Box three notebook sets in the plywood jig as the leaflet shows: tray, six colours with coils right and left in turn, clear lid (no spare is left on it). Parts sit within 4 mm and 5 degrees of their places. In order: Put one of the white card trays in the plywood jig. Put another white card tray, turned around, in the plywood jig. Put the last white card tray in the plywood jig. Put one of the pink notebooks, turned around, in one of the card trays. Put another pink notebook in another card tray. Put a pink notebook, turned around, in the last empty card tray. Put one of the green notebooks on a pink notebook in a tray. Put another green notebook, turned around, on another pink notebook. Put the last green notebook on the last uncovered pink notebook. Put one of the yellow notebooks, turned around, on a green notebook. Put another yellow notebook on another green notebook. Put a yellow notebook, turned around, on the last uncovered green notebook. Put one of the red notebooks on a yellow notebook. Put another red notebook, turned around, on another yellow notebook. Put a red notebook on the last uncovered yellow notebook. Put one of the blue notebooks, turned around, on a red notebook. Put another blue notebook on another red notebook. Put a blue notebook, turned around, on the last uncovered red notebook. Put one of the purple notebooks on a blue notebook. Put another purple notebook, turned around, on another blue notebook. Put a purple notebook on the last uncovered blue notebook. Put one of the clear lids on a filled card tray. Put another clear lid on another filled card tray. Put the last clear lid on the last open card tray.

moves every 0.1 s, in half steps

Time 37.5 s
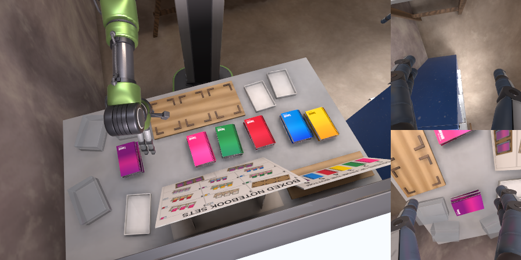C566 R452670325500600500503500400126t500425646i512574647m488574647e446584389 L676667417500600500497500600126t500575645i512426647m488426647e602608442

R498498506t500501500i500499500m500499500 L498498502
R496502504498508500500t500509500i500491500m500491500
R492510502494520500500t500512500i500488500m500488500
R490518500492532500500t500511500i500489500m500489500
R486522499490540498500t500504500i500498500m500498500
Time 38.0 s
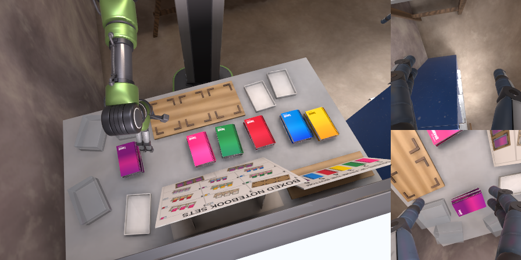C566 R451673324500600497492497400107t500437646i512561647m488561647e445586390 L676667417500600500497500600126t500575645i512426647m488426647e602608442

R484528497486550497500t500514502i500490502m500490502
R482534495480560497500t500504500i500497500m500497500
R482538491474566497500t500512501i500490501m500490501
R482538489466568497500t500499499i500501499m500501499
R482536489462564499500t500494499i500504499m500504499
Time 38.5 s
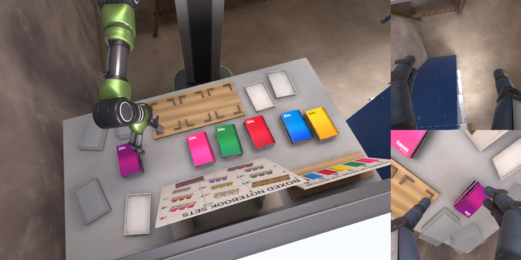C566 R448680322497598482451483414092t500446647i512555648m488555648e441598399 L676667417500600500497500600126t500575645i512426647m488426647e602608442

R484532491460560498500
R486524493460550498500
R490518494464538501500
R492510496472524501500
hold
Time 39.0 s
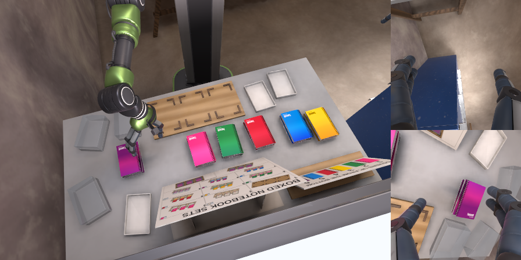C566 R446684319488591461429465439103t500439646i512559647m488559647e440612415 L676667417500600500497500600126t500575645i512426647m488426647e602608442

R498500502492506500500
R498500502
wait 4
R498498504
R496498504
hold
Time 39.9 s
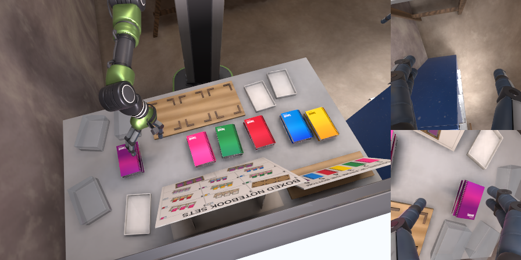C566 R446684319488591459428464441103t500439646i512559647m488559647e440613417 L676667417500600500497500600126t500575645i512426647m488426647e602608442

hold
hold
B501499500
B504495503
B511487508
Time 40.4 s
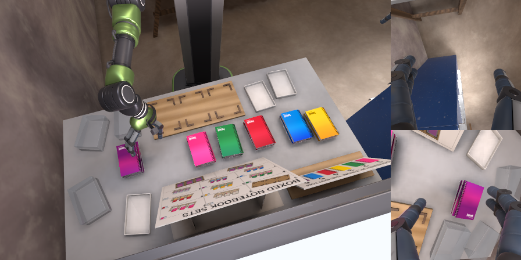C566 R446684318488591459429463440103t500439646i512559647m488559647e440613416 L676667417500600500496500600126t500575645i512426647m488426647e601608442

B519478513
B526470517
B532464521
B537458524
B540454526
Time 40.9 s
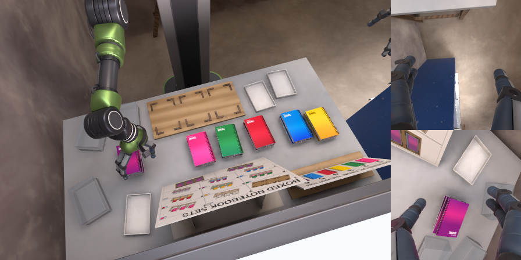C566 R440685297491591459433464435103t500439646i512559647m488559647e428613397 L662667413500600500489500599126t500575645i512426647m488426647e588608434

B542452528
B544451529
B544451529
B541453528
B538457526
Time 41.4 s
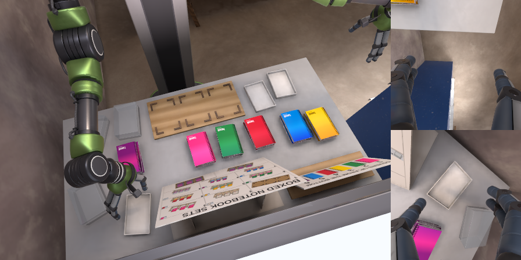C566 R437685268496591458441464428103t500439646i512559647m488559647e414613366 L645667406500600500478500598126t500575645i512426647m488426647e569607419

B534462522
R501496506 B528468519
B521475515
B514483510
B507492504
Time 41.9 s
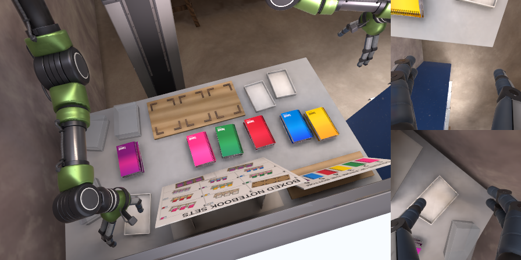C566 R436685252498591458445464425103t500439646i512559647m488559647e407614347 L635667402500600500473500596126t500575645i512426647m488426647e558608410

hold
hold
hold
hold
hold
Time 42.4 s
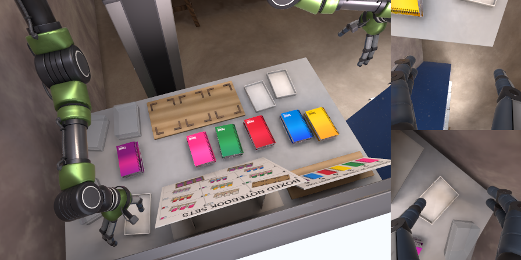C566 R436684253498591458445464425103t500439646i512559647m488559647e407613346 L636667403500600500473500596126t500575645i512426647m488426647e558608410

hold
hold
hold
hold
R499500504 L498500501
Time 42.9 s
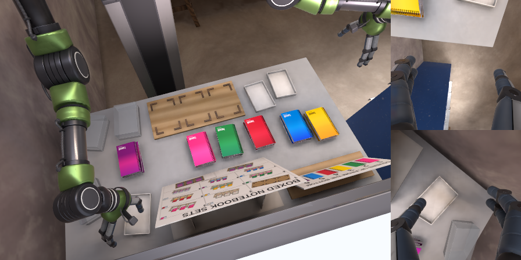C566 R436684253498591458445464425103t500439646i512559647m488559647e407613346 L636667403500600500473500596126t500575645i512426647m488426647e558608409

R498512501e502510494 L498510501e501512498
R496530499e502528494 L496528499e501530498
R496548499e501544496 L496546501e502546499
R498556501e501552496 L496556501e502552499
R498554501e501552496 L498554501e502552499
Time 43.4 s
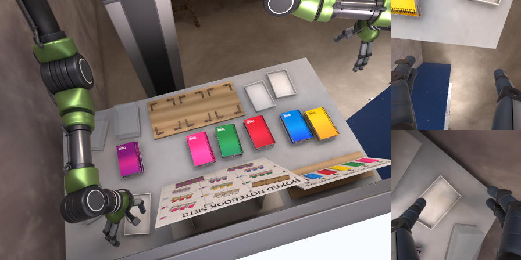C566 R436692252498591458445464425103t500439646i512559647m488559647e407619346 L636675402500600500473500596126t500575645i512426647m488426647e558614409

R499544502e501550498 L498544501e502548499
R498526501 L498526501
hold
hold
hold
hold
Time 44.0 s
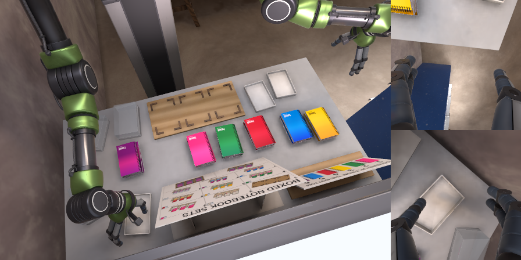C566 R436697252498591458445464425103t500439646i512559647m488559647e407626346 L636680402500600500473500596126t500575645i512426647m488426647e558620409

hold
R498502508509512496500
R499506512519526491500
R497510516527544485500
R497514518533560480500
R497518518531574478500
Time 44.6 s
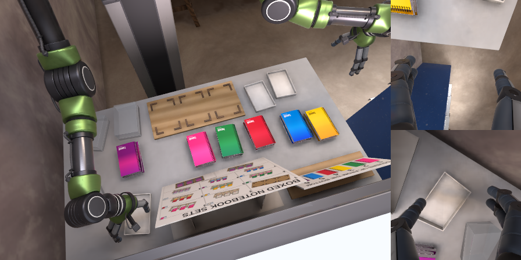C566 R436698254497595468432474431103t500439646i512560647m488560647e406623342 L636680402500600500473500596126t500575645i512426647m488426647e558620409

R497522516530580477500
R499526510521582479500
R500528506512578479500
R499528502505568483500
R498524499500552485500
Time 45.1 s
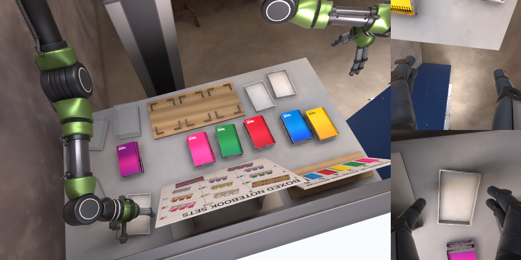C566 R436703257499599486403495475103t500439646i512560647m488560647e404624343 L636680402500600500473500596126t500575645i512426647m488426647e558620409

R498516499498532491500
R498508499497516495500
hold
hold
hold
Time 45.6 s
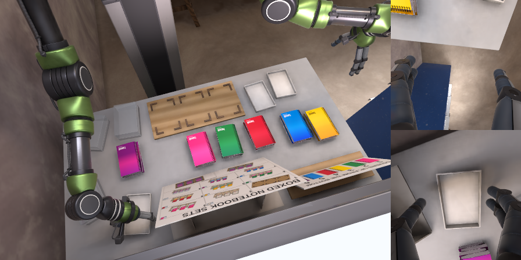C566 R436706256501599485400500494103t500439646i512560647m488560647e403626345 L636680402500600500473500596126t500575645i512426647m488426647e558620409

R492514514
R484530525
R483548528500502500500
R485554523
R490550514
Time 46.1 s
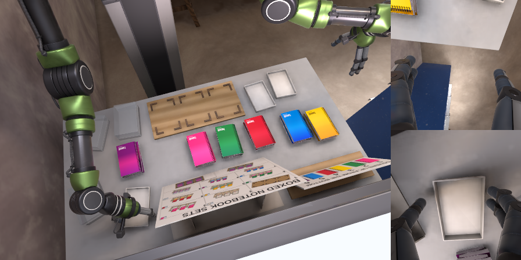C566 R434712260501599485400500495103t500439646i512560647m488560647e403627347 L636680402500600500473500596126t500575645i512426647m488426647e558620409

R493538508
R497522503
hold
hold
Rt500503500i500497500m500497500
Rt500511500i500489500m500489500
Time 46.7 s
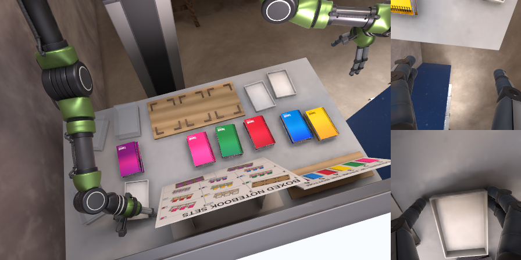C566 R434717260501599485400500495103t500440646i512559647m488560647e403626346 L636680402500600500473500596126t500575645i512426647m488426647e558620409

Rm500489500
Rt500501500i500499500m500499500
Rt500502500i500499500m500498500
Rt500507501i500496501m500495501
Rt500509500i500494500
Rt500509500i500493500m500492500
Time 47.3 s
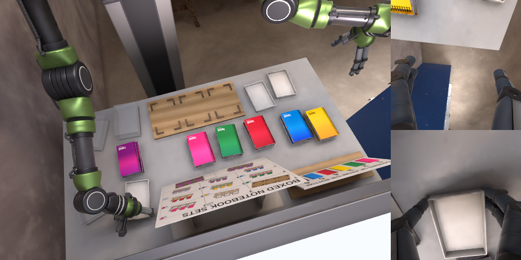C566 R434717260500599485400500495089t500448646i512553647m488554647e403626346 L636680402500600500473500596126t500575645i512426647m488426647e558620409

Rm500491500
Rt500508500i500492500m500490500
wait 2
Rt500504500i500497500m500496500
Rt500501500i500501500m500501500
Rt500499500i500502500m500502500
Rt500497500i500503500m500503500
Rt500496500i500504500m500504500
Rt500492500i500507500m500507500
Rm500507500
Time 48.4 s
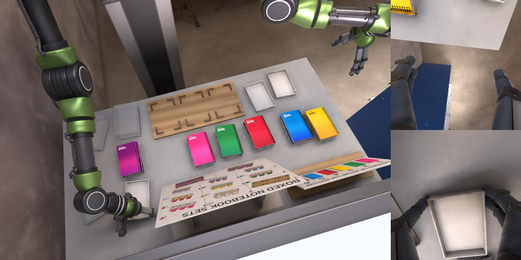C566 R434718260501599485400500495098t500443646i512557647m488558646e403626346 L636680402500600500473500596126t500575645i512426647m488426647e558620409

Rt500496500m500504500
Ri500501500m500500501
Rm500499500
R498498508500498500500
R496498522500496500500m500499500
R494498536500494500500
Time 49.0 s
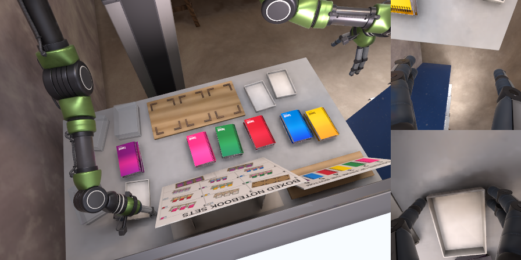C566 R434718262501599485400500494105t500439646i512560647m488561647e403627347 L636680402500600500473500596126t500575645i512426647m488426647e558620409

R492498550499494498500
R491498554499492498500
R491498554500492500500
R493500546500494500500
R494500534500496500500 L498498501
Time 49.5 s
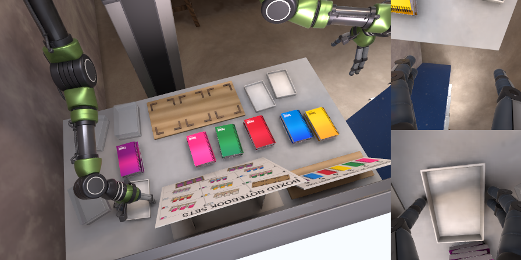C566 R432717272502599485401500489105t500439646i512560647m488561647e401633358 L636680403500600500473500596126t500575645i512426647m488426647e558620409

R496500522
R497498512500498500500
hold
hold
Rt500508500i500492500m500492500
Rt500512500i500488500m500488500
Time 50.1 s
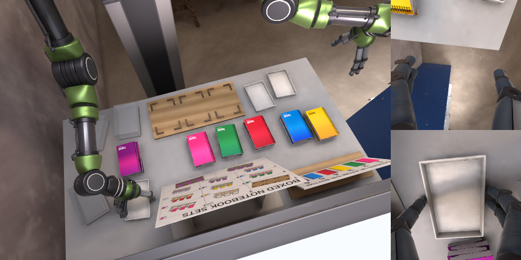C566 R432717274502599485401500488104t500439646i512560647m488561647e400634361 L636680402500600500473500596126t500575645i512426647m488426647e558620409

Rt500511500i500489500m500488500
Rt500502500i500498500m500498500
Rt500505501i500497501m500497501
Rt500508501i500494501m500495501
R498500501
Rt500509500i500492500m500493500
hold
Ri500492500m500492500
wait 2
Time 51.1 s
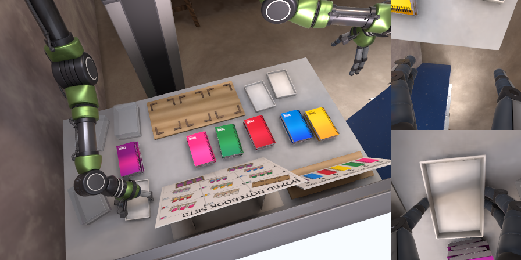C566 R432717274502599485401500488087t500448646i512552647m488552647e400634361 L636680402500600500473500596126t500575645i512426647m488426647e558620409

R498474501
R498446501
R498412499
R499394504
R504396516504500499500
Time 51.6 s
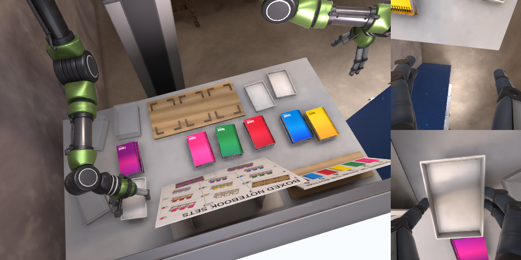C566 R432704274502599484401500488087t500448646i512552647m488552647e400635364 L636680402500600500473500596126t500575645i512426647m488426647e558620409

R509412534508500500500
R519440562512500501500
R528466589516500503500
R538486613518500503500
R542498629516500503500
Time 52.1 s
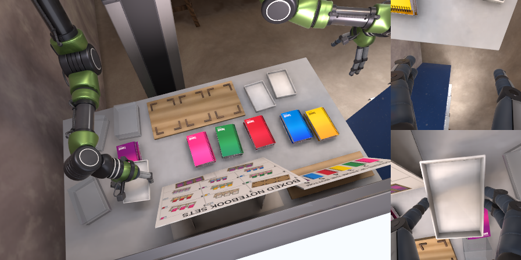C566 R438694289501600493401500488087t500448646i512552647m488552647e400638373 L636680402500600500473500596126t500575645i512426647m488426647e558620409

R543502638512500501500
R543504640508498500500
R540504641
R540504641502496501500
R538506642500496500500
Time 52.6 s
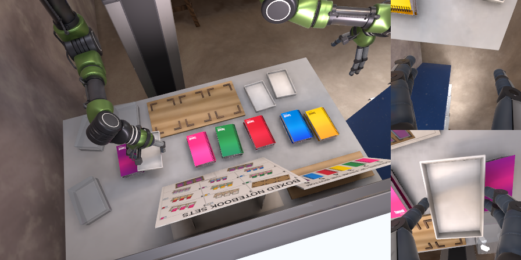C566 R446695315499600497401499487087t500448646i512552647m488552647e395641394 L636680403500600500473500596126t500575645i512426647m488426647e558620409

R535508644500494500500
R533510645499492498500
R531510644497492497500
R529508644493490496500
R526510639489488495500
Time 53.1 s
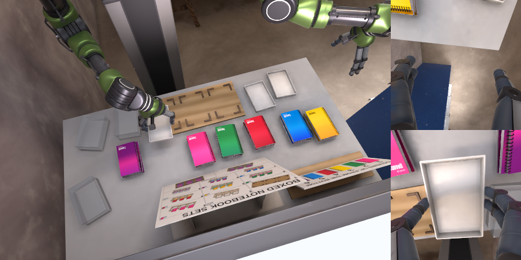C566 R453697346500600494402499481087t500448646i512552647m488552647e382639411 L636680403500600500473500596126t500575645i512426647m488426647e558620409

R519518620487486494500
R513532600485486494500
R508546567489488495500
R503554540493492496500
R498542520
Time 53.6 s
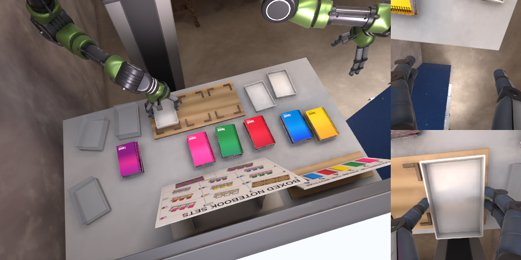C566 R456704362503599487403500474087t500448646i512552647m488552647e368635415 L636680403500600500473500596126t500575645i512426647m488426647e558620409

hold
hold
hold
hold
hold
R494512498499500498500
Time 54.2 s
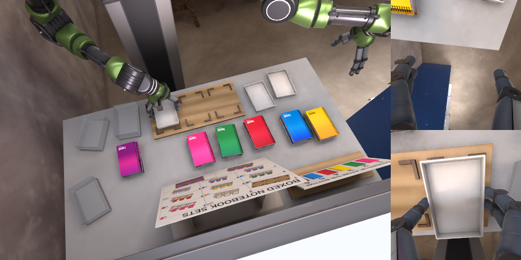C566 R456707363504599486404500473087t500448646i512552647m488552647e367635415 L636680402500600500473500596126t500575645i512426647m488426647e558620409

R490524497
R490534497
R492536498
R494532498
R496526499t500506500i500495500m500495500
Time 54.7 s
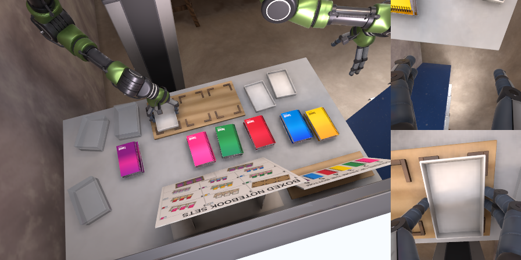C566 R455713362505599486404501473087t500448646i512552647m488552647e368635415 L636680402500600500473500596126t500575645i512426647m488426647e558620409

R498516501t500502500i500498500m500498500
Rt500499500i500501500m500501500
Rt500498500i500502500m500502500
Rt500497500i500503500m500504500
Rt500496500i500504500m500505500
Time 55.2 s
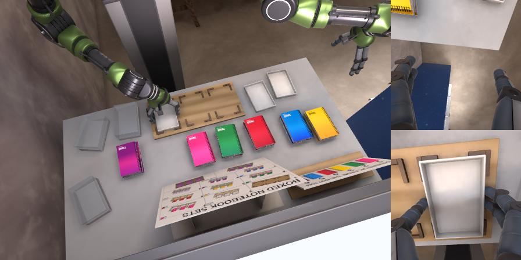C566 R455714362505599486404501473093t500445645i512555647m488554646e369635415 L636680403500600500473500596126t500575645i512426647m488426647e558620409

Rt500494500i500505500m500507500
Rt500496500m500508500
Rm500507500
Rm500505500
hold
hold
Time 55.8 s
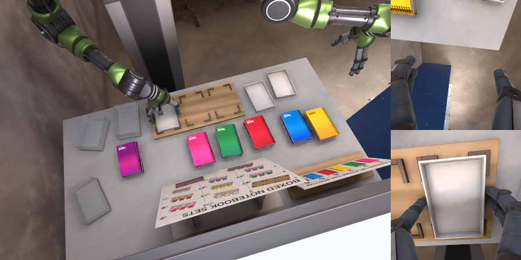C566 R455714362505599486404501473103t500440646i512559647m488561646e369635415 L636680402500600500473500596126t500575645i512426647m488426647e558620409

R498476501 L482506505498516499500t500491500i500509500m500509500
R496450501500502500500m500501500 L465518506498536501500t500488500i500512500m500512500
R490426491498506499500m500498500 L438532511496560501500t500489500i500511500m500511500
R480416477498512499500m500497500 L421540514494580500500t500497500i500502500m500502500
R460424453498524499500 L403544518494594498500t500487502i500510502m500510502
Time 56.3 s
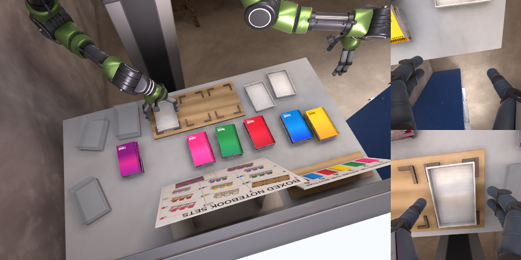C566 R453703360504599485403501477102t500440646i512559647m488560646e367634417 L627685404499600497507503600109t500563646i512437647m488437647e546628412

R439438430498538501500 L394546519496600499500t500497500i500503500m500503500
R422454411498548501500 L390546520499604498500t500487501i500510501m500510501
R412468401497552503500 L386546519499604498500t500504499i500497499m500497499
R405476395495552503500 L382546518499606498500t500505499
R404478393493550502500 L381544515499604498500i500495499m500495499
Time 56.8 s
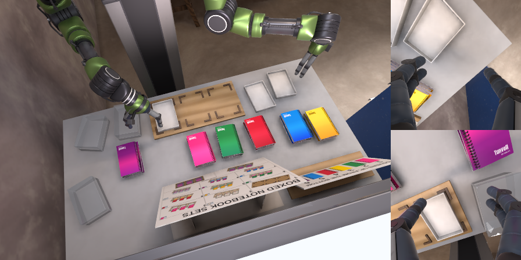C566 R440695344499599483400500506102t500440646i512559647m488559646e375634426 L607694407497600497566504575099t500558646i512442647m488442647e514640421

R402480394491548502500 L384544512501600496500t500503499i500498499m500498499
R399480396491546504500 L391542510502592492500
R397480397489544503500 L415546506502572492500
R394482398489544503500 L441546504502550494500
R391482404487544502500 L468536501501528496500
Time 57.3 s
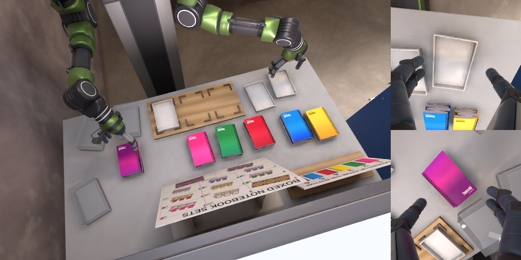C566 R417691320492597479408502540102t500440646i512559647m488559646e388636424 L586704408500600500597500523104t500561646i512440647m488440647e488640429

R389482407485544502500 L485520502
R386480411484542499500
R383478414484540499500 L498502501
R380476419482540499500
R379474423480538498500
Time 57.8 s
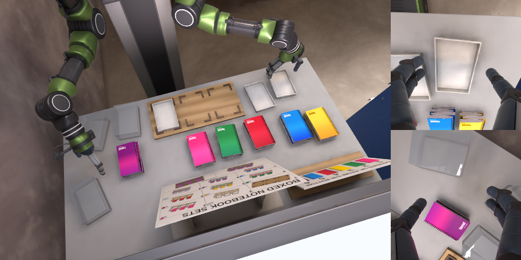C566 R397687304487595472422507562102t500440646i512559647m488559646e396638416 L585706408500600500598500519104t500561646i512440647m488440647e486639430

R381474428480536498500
R388476434480534498500
R404478445484528499500
R423482457485522500500
R452488473
